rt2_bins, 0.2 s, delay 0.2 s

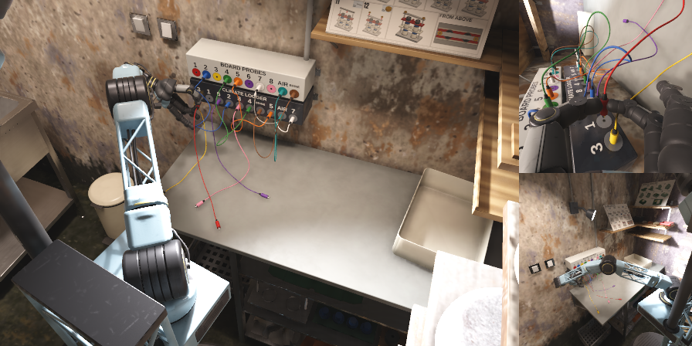R 753 425 248, 33 -86 -40, -6 41 -91, 5, tips 0 -17 157, 30 95 176, 0 11 160, -30 95 176. Base. Camera -249 -486 1239, 59 37 -72, 52 -85 -2

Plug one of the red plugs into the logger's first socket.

0 137 125 126 128 126 128 255 128 128 128 128 128 128 128 128 128 128 128 128 128 128 128
